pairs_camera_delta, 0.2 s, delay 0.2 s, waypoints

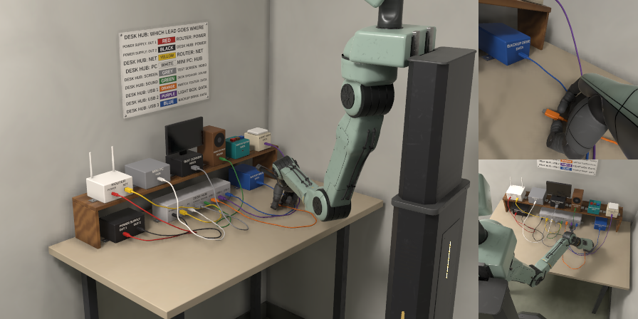R 150 182 2550, -26 85 46, 54 -27 80, 8, tips 23 37 129, 24 76 131, 8 53 86, -13 49 77. Base. Camera 1760, 0 -95 -32

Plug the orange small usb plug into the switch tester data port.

position x=+11 y=-21 z=-16 rotation rx=+0.0 ry=+0.5 rz=+0.1 grip=-1 thumb thumb_x=+0 thumb_y=+0 thumb_z=+0 index index_x=+1 index_y=+0 index_z=+0 middle middle_x=+0 middle_y=-1 middle_z=+3 ring ring_x=+0 ring_y=+0 ring_z=+2 | base forward=+1 left=+0 turn_left=+0.0
